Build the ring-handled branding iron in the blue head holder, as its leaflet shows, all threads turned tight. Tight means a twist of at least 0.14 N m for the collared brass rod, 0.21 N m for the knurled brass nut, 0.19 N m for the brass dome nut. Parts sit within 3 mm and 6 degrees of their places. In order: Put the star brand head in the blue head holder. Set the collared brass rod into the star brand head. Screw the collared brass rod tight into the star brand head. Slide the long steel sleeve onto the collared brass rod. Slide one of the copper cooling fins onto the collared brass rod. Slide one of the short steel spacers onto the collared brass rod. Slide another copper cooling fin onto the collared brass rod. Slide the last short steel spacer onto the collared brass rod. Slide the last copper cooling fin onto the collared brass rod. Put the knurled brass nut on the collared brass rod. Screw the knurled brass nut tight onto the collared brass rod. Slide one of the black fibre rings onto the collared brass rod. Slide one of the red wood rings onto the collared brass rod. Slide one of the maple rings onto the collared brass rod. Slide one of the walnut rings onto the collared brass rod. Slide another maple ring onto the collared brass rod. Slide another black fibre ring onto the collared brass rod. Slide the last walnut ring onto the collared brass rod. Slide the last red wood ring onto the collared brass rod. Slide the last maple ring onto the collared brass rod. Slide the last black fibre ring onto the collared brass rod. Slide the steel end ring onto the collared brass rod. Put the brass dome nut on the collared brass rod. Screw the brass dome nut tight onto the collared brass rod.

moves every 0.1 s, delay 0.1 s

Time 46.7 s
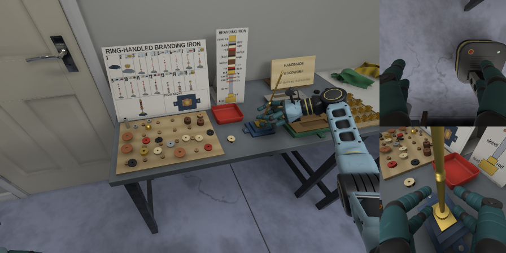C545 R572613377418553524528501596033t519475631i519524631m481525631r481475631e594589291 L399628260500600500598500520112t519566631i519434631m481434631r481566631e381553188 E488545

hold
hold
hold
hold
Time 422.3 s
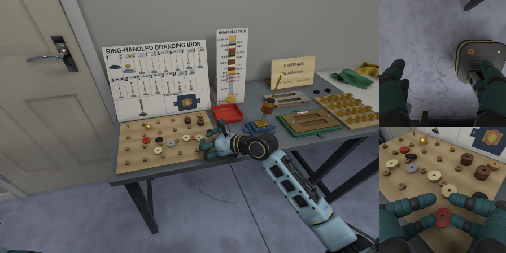C545 R514623354433553552562500579015t519484607i519515607m481517608r481483608e588613261 L399628261500600500598500520112t519566631i519434631m481434631r481566631e381553189 E488545

R500490499m500496498r500504498
R501484499t500501499i500498499m500495497r500505497
R501482499t500503499i500496498m500494497r500506497
R501485499t500504499i500496498m500495498
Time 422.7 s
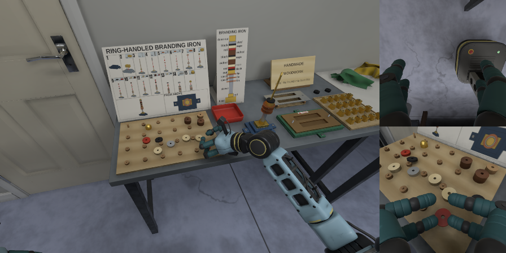C545 R514619354433553552562500579013t519485607i519514606m481514606r481486606e588612262 L399628261500600500598500520112t519566631i519434631m481434631r481566631e381553189 E488545

Rt500499502i500500502m500500502r500500502
Rt500502500i500496500m500496500r500504500
Rt500498503i500503504m500504504r500496504
Rt500499502
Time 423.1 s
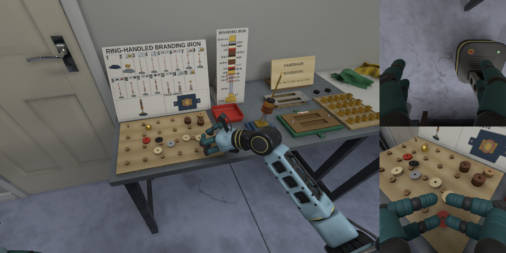C545 R514617354433553552562500579008t519487607i519511606m481510606r481490606e588612263 L399628261500600500598500520112t519566631i519434631m481434631r481566631e381553189 E488545

hold
Rt500494500i500507501m500507501r500493501
R499496500t500490500i500511500m500510500r500490500
R499494501t500492500i500509500
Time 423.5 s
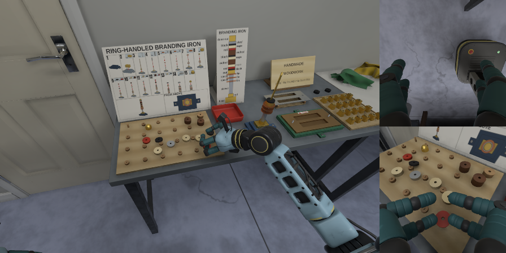C545 R514617354433553552562500579015t519484609i519515609m481515609r481485609e588612263 L399628261500600500598500520112t519566631i519434631m481434631r481566631e381553189 E488545

hold
R500497500
hold
hold
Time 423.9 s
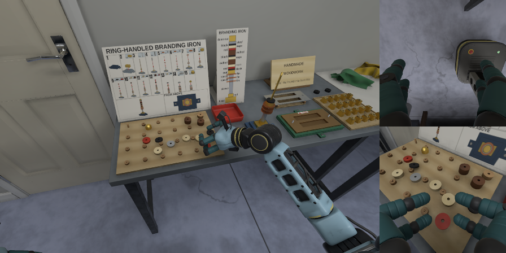C545 R513615354433553552562500579031t519476609i519524609m481523609r481476609e588612264 L399628261500600500598500520112t519566631i519434631m481434631r481566631e381553189 E488545

R500507499
R500514499501499500500
R500519499
R500519499
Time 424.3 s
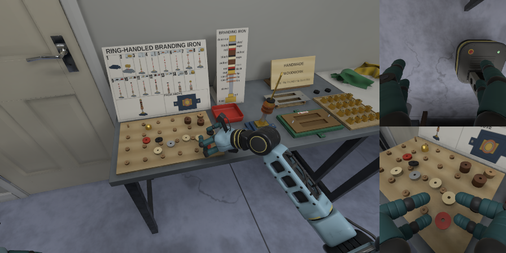C545 R513618354433553552561500579031t519476609i519524609m481524609r481476609e587612263 L399628261500600500598500520112t519566631i519434631m481434631r481566631e381553189 E488545

R500513499
hold
hold
R501500499
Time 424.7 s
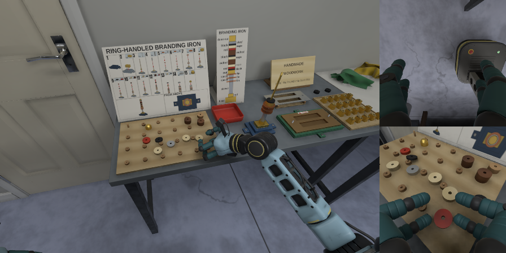C545 R513622354433553552561500579031t519476609i519524609m481524609r481476609e587613262 L399628261500600500598500520112t519566631i519434631m481434631r481566631e381553189 E488545

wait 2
Rt500505500i500495500m500495500r500505500
hold
Rt500505500i500495500m500495500r500505500
Rt500505500i500495500m500495500r500505500
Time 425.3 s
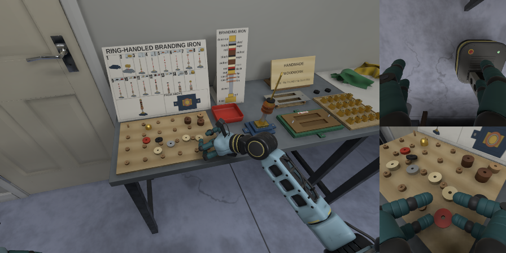C545 R513622354433553552561500579025t519480609i519521609m481521609r481479609e587613262 L399628261500600500598500520112t519566631i519434631m481434631r481566631e381553189 E488545

Rt500504500i500495500m500495500r500505500
Rt500503498i500495497m500495497r500505497
Rt500506496i500490494m500490494r500510494
Rt500507495i500489492m500487491r500513491
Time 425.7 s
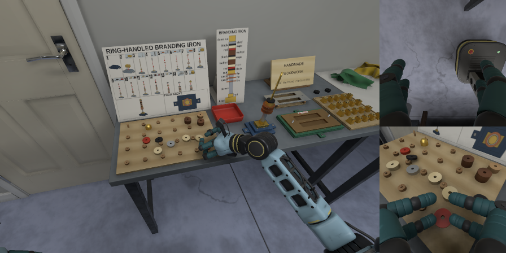C545 R513622354433553552561500579013t519485608i519514608m481517609r481483609e587613262 L399628261500600500598500520112t519566631i519434631m481434631r481566631e381553189 E488545

R501496499t500505497i500493495m500488492r500512492
R501490499t500496504i500506505m500498500r500503500
R501484499t500495504m500497500
R500482499
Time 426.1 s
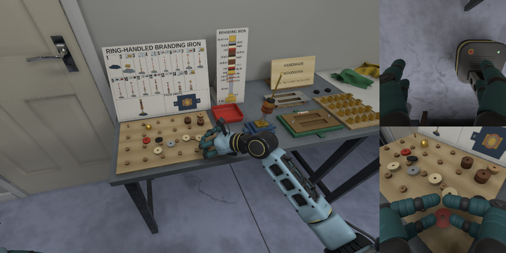C545 R513621354433553552561500579005t519488607i519509605m481517610r481483610e587612262 L399628261500600500598500520112t519566631i519434631m481434631r481566631e381553189 E488545

R500485499m500496499r500504499
hold
Rm500496498
R501498499500500500500m500495497r500505497
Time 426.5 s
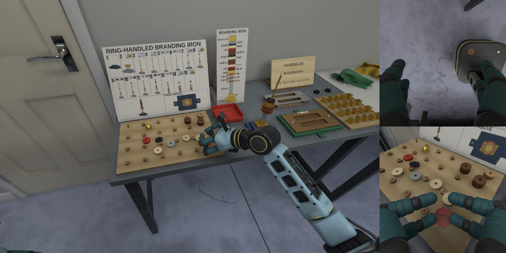C545 R513616354433553552561500579013t519486609i519515609m481517611r481483611e588612264 L399628261500600500598500520112t519566631i519434631m481434631r481566631e381553189 E488545

hold
hold
R501488499m500494496r500506496
R502474500
